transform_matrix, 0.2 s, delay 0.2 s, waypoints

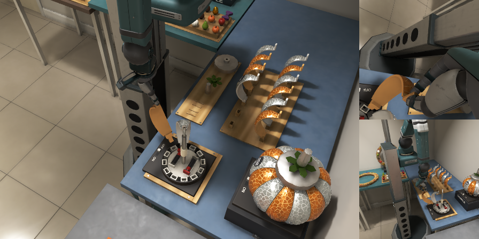R 94 -281 213, 47 -9 -88, -66 62 -42, 0, tips 15 38 124, 16 54 126, 7 45 63. Base. Camera 419 -863 978, -23 56 -79, 92 38 0
matrix: -0.583 -0.660 0.474 0.094 -0.779 0.621 -0.094 -0.281 -0.232 -0.424 -0.875 0.213; gripper: 0.000; thumb: 0.015 0.038 0.124; index: 0.016 0.054 0.126; middle: 0.007 0.045 0.063
base: 0.000 0.000 0.000

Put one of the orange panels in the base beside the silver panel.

matrix: -0.592 -0.663 0.459 0.108 -0.781 0.613 -0.121 -0.281 -0.201 -0.430 -0.880 0.198; thumb: 0.016 0.047 0.121; index: 0.018 0.043 0.122
